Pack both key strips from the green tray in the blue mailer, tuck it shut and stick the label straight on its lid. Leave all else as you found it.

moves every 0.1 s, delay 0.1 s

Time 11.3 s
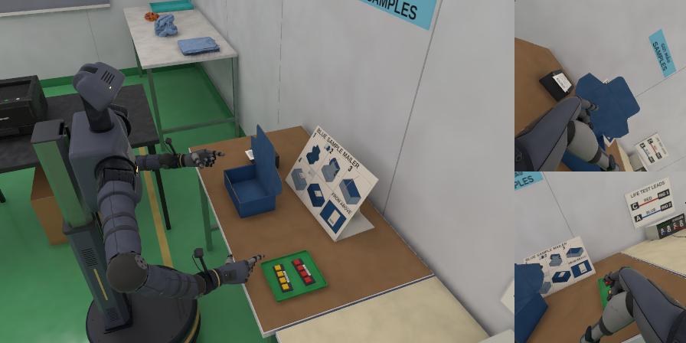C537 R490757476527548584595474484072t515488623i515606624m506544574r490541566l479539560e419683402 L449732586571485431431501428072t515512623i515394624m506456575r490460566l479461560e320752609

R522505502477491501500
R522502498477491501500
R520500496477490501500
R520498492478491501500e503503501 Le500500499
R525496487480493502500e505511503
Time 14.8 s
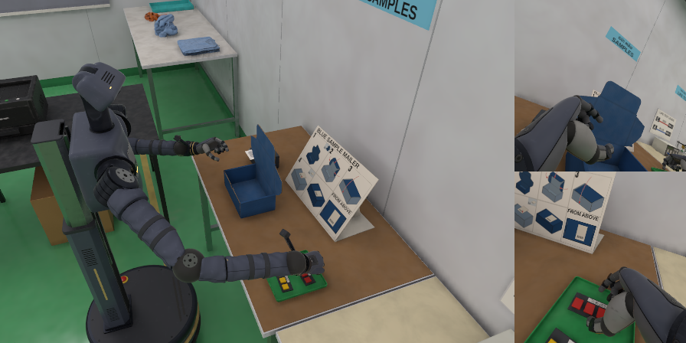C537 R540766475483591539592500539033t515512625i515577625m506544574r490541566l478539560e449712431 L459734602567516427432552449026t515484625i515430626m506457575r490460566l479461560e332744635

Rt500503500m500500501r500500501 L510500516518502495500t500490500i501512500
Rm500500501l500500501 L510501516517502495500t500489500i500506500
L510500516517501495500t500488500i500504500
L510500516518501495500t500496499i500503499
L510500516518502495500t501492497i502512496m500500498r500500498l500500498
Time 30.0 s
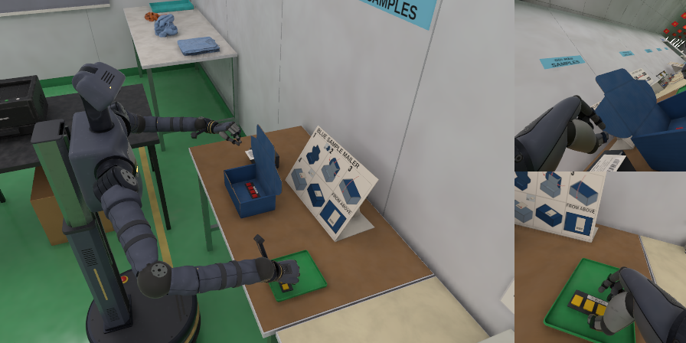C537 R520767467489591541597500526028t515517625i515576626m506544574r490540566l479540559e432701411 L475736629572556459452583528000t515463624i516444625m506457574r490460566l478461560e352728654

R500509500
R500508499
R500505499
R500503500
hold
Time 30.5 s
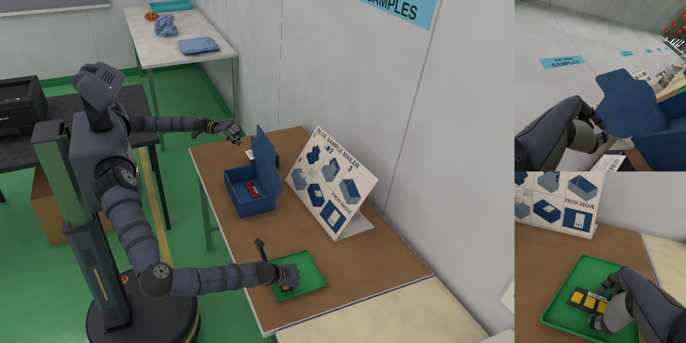C537 R520771467490591541597500525028t515517625i515576626m506544574r490540566l479540559e432703412 L475736629572556459451583528000t515463624i516444625m506457574r490460566l478461560e352728654

hold
Rt500505500i500495500
Rt500513500i500487500
Ri500487500
Ri501490500
Rt500506498i501493498r500500499
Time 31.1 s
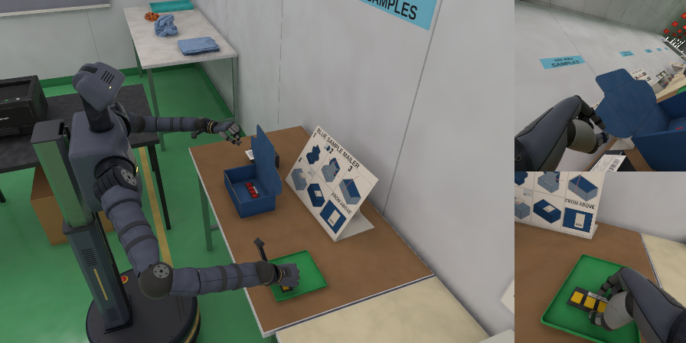C537 R520771467490591541597500525018t515523625i515569627m506544574r490540566l479540559e432703412 L475736629572556459452583528000t515463624i516444625m506457574r490460566l478461560e352728654

Rt500507498i501492497m500500498r500500498l500500498
Rt500513497i501488497m500500497r500500497
Ri501488497m500500497r500500497l500500497
Rt500513497i501487497m500500497r500500497
Rt501514497i502486496m500500497r500500497l501501498
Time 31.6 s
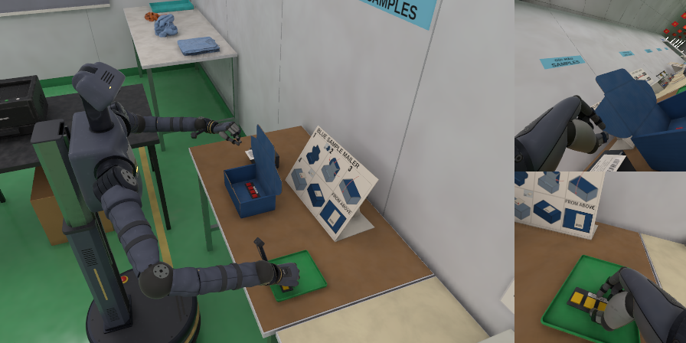C537 R520771467490591541597499525012t515527624i515565626m507544571r490540563l478540557e432703412 L475736629572556459452583528000t515463624i516444625m506457574r490460566l478461560e352728654

Rt501515496i502484495m500500497l501501498
Rt501516496i502483495m500500497r500501498l500501498
hold
Rt501518495i503481494m500500497r500501498l500500498
R499500500
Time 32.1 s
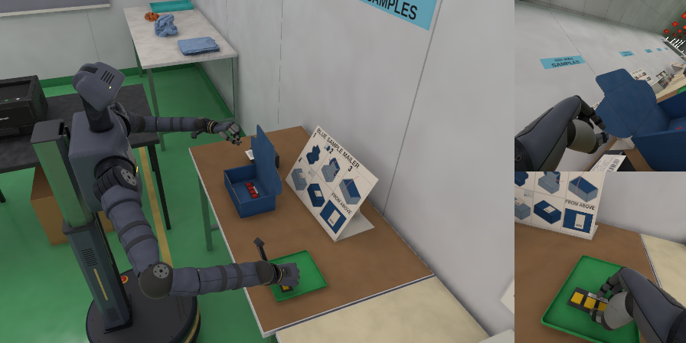C537 R520771467490591541597499526012t515527625i515565626m507544566r490541559l478541554e432703412 L475736629572556459452583528000t515463624i516444625m506457574r490460566l478461560e352728654

R499496500t501519494m500501498r500501498l500501498
R499487502t501516496i502483495m500501498r499501498
R498477505t500511497i501488496l500501499
R495469512500499501500t500509498i501490497r500501499e499484495
R493466521
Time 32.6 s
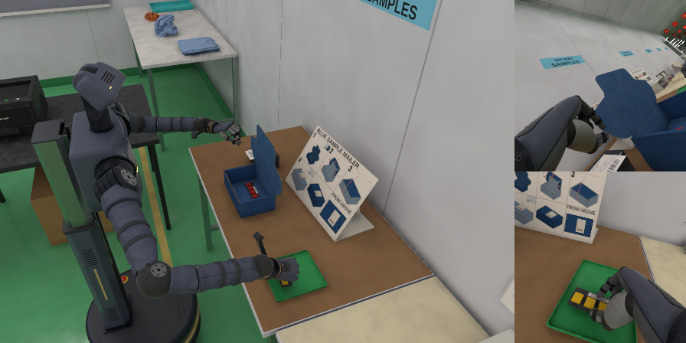C537 R519764469489591541597500526012t515528624i515565626m507545563r490542557l478542551e431701411 L476736628572556459451583528000t515463624i516444625m506457574r490460566l478461560e352728654

R491468530t501510498i502489497
R489474537500499501500t501509498
R488481543500498501500t501511497i502488496
R488487548t500513497i502486496
R488490549500499500500t500515496i502484495
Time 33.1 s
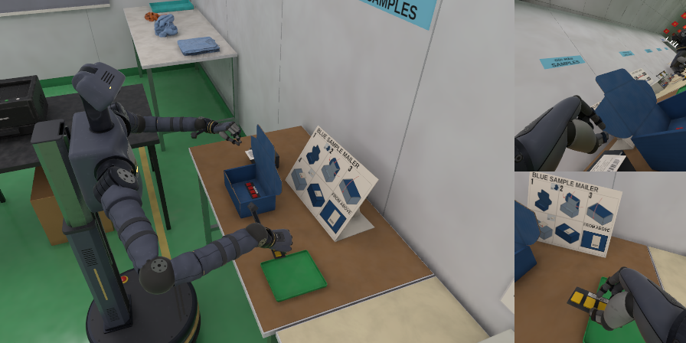C537 R514750489487591540596501528012t516527625i515565626m507545563r490543556l478542551e434697411 L475736628572556459452583528000t515463624i516444625m506457574r490460566l478461560e352728655

R488491549500499501500t500516496i502483495
R488491550500499501500t500514496i502484495
R488491550500499500500t500509498i502490497e522511523
R487492549500499500500
R487492549500498501500
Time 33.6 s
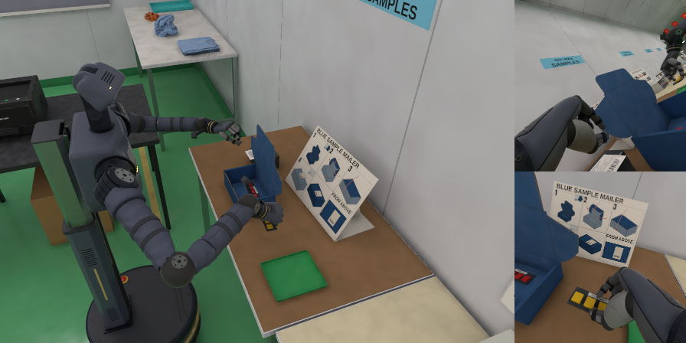C537 R507745516486591540596502529012t516528625i515565626m507545563r490543556l478542551e444704421 L476736629572556459451583528000t515463624i516444625m506457574r490460566l478461560e352728655

R485495549
R483497548
R480499547500499500500
R479499547
R479500547499499500500
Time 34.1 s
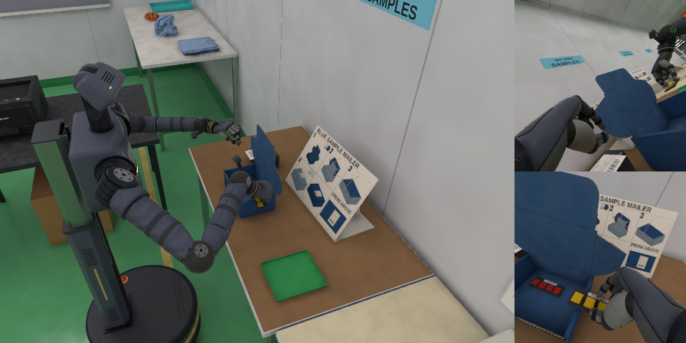C537 R498743543484591539595503532012t516527625i515565626m507545563r490543556l478542551e455712439 L476736629572556459451583528000t515463624i516444625m506457574r490460566l478461560e352728655

R479501546499499501500e514508540
R482504543500499501500e511506537
R486506539
R489509534500499500500
R492510529500498501500
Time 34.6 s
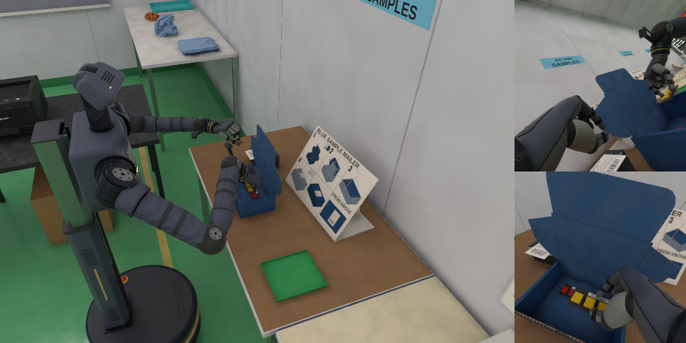C537 R488745567482591538594504533012t516527625i515565626m507545563r490543556l478542551e462717460 L475736629572556459451583528000t515463624i516444625m506457574r490460566l478461560e352728654

R494508520
R496505512
R498502505m500500501
hold
hold
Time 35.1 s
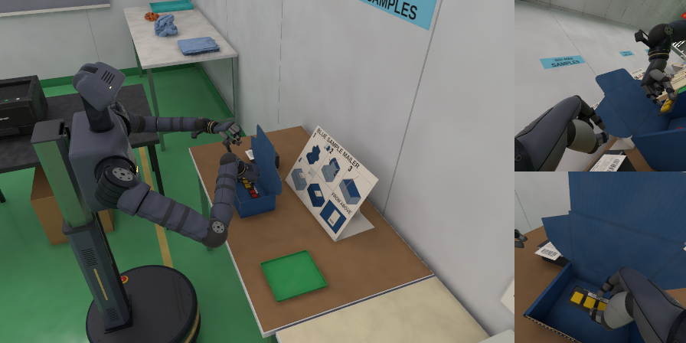C537 R486748575481591538594505535012t516527625i515565626m507545564r490543556l478542551e462720469 L475736629572556459451583528000t515463624i516444625m506457574r490460566l478461560e352728654

hold
R499504501
R498510502
R496518503
R495524503
R496528502e494511500
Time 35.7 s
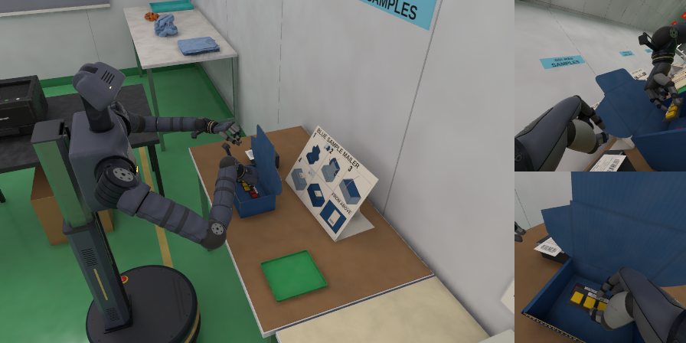C537 R485754576481591538594505535012t516528625i515565626m507545564r490543556l478542551e461722470 L475736629572556459451583528000t515463624i516444625m506457574r490460566l478461560e352728654

R498529501e494510499
R499528500e493510500
R500523500e494509500
R500518500
R500512500
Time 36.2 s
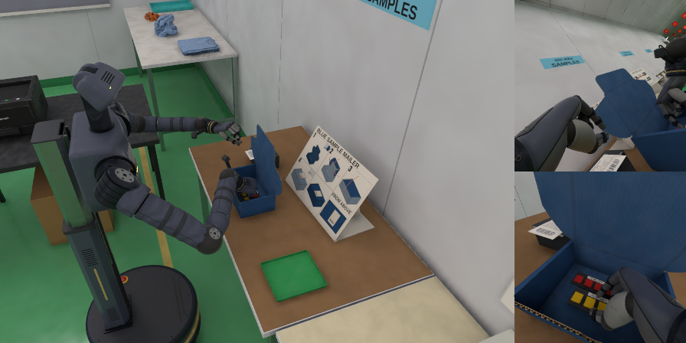C537 R484769577481590538594505535012t516528625i515565626m507545564r490543556l478542551e457728470 L475736629572556459451583528000t515463624i516444625m506457574r490460566l478461560e352728655

R500507499
R500504499
Rt500506498i501494498m500500502r500499502l501499502
Rt499500499i500501499m500499503r500499504
R500503500t499496500i499506500m500500506r500498508l501497505
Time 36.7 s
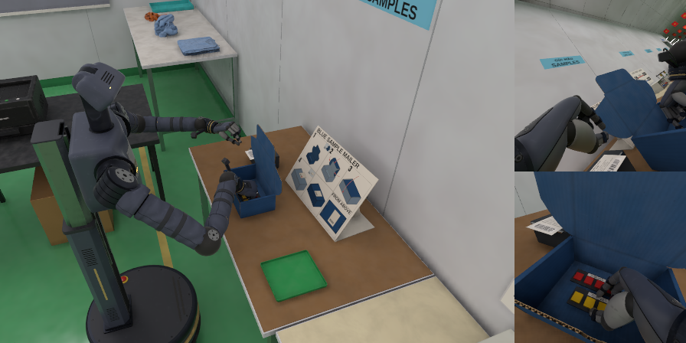C537 R484771577481590538594505535013t516527624i516565625m507545565r490542558l479541552e456730470 L475736629572556459452583528000t515463624i516444625m506457574r490460566l478461560e352728655

Rt499495500i499506500m500499504l501498506
Ri499507501r500499505l500499505
Ri499506501m499500502
Ri499504500
Rm500500502l500500501
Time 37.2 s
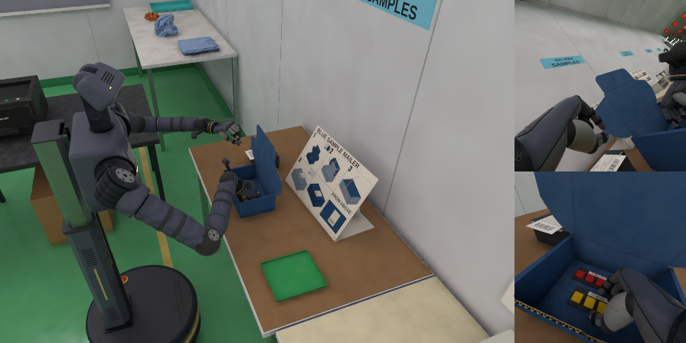C537 R484772577481590538594505535020t515522624i515571625m506544570r490540566l479539559e456730470 L475736629572556459452583528000t515463624i516444625m506457574r490460566l478461560e352728655

Rm500500502
Rt500501500m500500502
Rm500500502
Ri500502501m500500502
R500500500
R500497500
R500491500
R501481500i500499500
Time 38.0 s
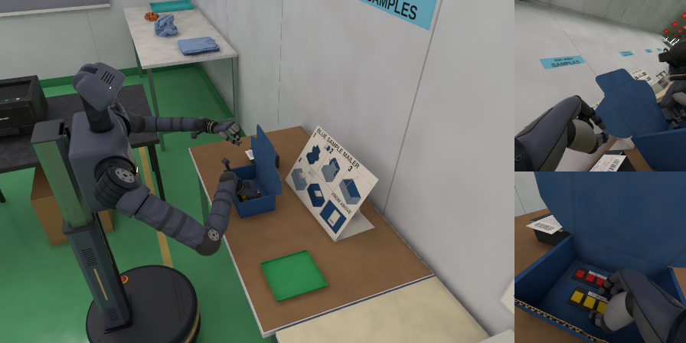C537 R484771577481591538594505534021t515523624i515574626m506544574r490540566l479539560e456730470 L475736629572556459452583528000t515463624i516444625m506457574r490460566l478461560e352728655

R502472500t500504500i500494499
R503463499t500512500i501486499
R504458499500500499500i501487500e512480500
R503464498501500496500t500510500i501489500
R502473497501499492500t500504499i500496499l500500499 L501500500
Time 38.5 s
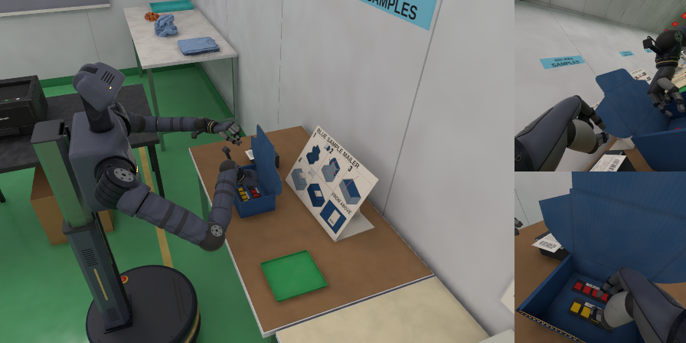C537 R485755576482591538594504534006t515532624i516562626m506544574r490540566l479539560e461723470 L475736629572556459452583528000t515463624i516444625m506457574r490460566l478461560e352728655

R499485495502499487500t500501500i500497500l501500500 L505500503
R498494494503499484500t500503499i500496499 L511500507
R496499493504499483500t501509497i502490497m500500497r500500498l500500498 L520500512
R496500493504499483500t500501500i500498500m500499500r499500500l499500500 L528500515
R496499494503499483500t501504499i501496499m500500499r500500499l500500499e492508488 L530500510
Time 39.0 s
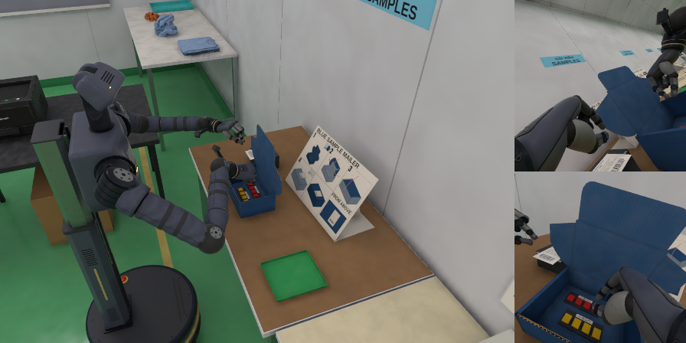C537 R486747574504591542591479535000t515539623i517553624m506544573r490540565l479539559e460723464 L481736632572556459452583528000t515463624i516444625m506457574r490460566l478461560e358728654

R497499494503499483500t500498501i500502501m500500501r500500501l500500501e492508488 L527500504
R496500494504499483500i499504501m500500501e490511488 L523500497
R495500493504499483500 L519500492
R496499493504499482500 L513499492
R497500493503499482500 L508500494
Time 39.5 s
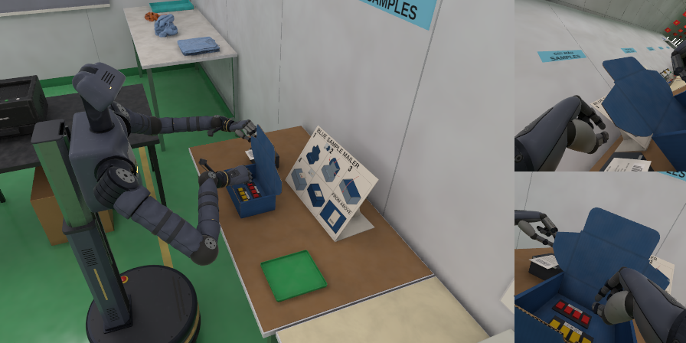C537 R485746570532582548578449535000t515538624i516556625m506543574r490540566l478539559e454729458 L495737633572556458452583528000t515463624i516444625m506457574r490460566l478461560e372729652

R497501494503499483500 L504500498
R497500494504499483500 L501500500
R497500494504499482500e487508490
R497501493503499482500
R497502494503499484500
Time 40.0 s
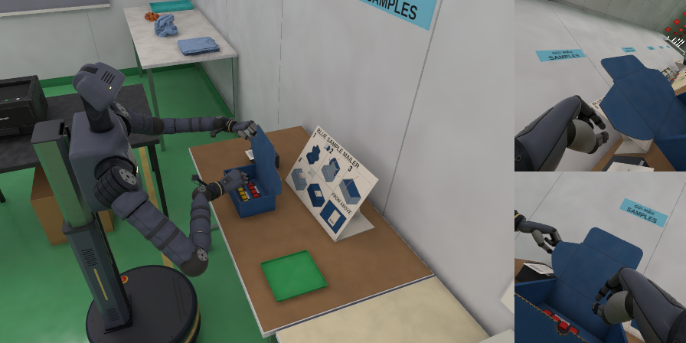C537 R484745567556563554556423532000t515538624i516556626m506543574r490540566l478539559e446735452 L497737631572556459451583528000t515463624i516444625m506457574r490460566l478461560e375729651

R498505495503499485500
R499510496502499489500
R499515498502499493500
R499516499
R499514500
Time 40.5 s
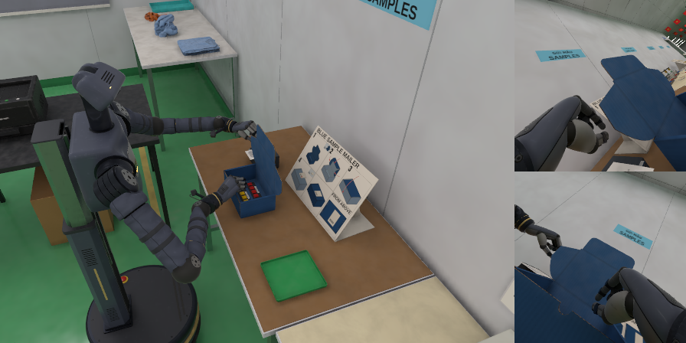C537 R483749565568546557535411530000t515538624i516556626m506543574r490540566l478539559e441739449 L497737631572556459451583528000t515463624i516444625m506457574r490460566l478461560e375729651

R500510500
R501508500t500497501
hold
Rt500492502
Rt500491503
